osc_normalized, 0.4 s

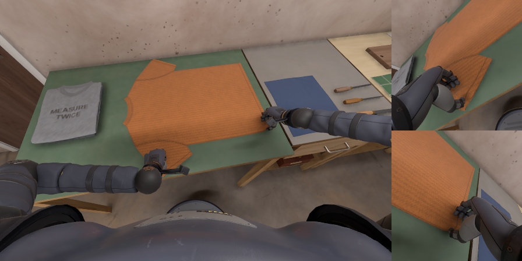R 525 -336 840, 0 0 -100, 99 17 0, 35, tips 15 22 124, 21 71 125, 4 72 124, -12 70 122, -28 74 109. L 326 133 841, 0 0 -100, -99 -16 0, 36, tips 15 -21 124, 21 -72 125, 4 -72 125, -12 -70 122, -28 -74 109. Base. Head 0 60. Camera 116 0 1492, 50 0 -87, 0 -100 0

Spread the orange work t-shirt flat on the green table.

[0.032, 0.006, -0.004, 0.000, 0.000, 0.000, 0.55, 0.001, 0.030, 0.000, 0.000, -0.029, -0.001, 0.000, -0.034, 0.000, 0.000, -0.039, 0.000, -0.001, -0.037, 0.000, 0.031, 0.000, 0.000, 0.000, 0.000, 0.000, 0.48, 0.000, -0.024, 0.001, 0.000, 0.027, 0.000, 0.000, 0.029, 0.000, 0.000, 0.039, 0.000, -0.001, 0.037, 0.000, 0.000, 0.000, 0.000, 0.000, 0.000]
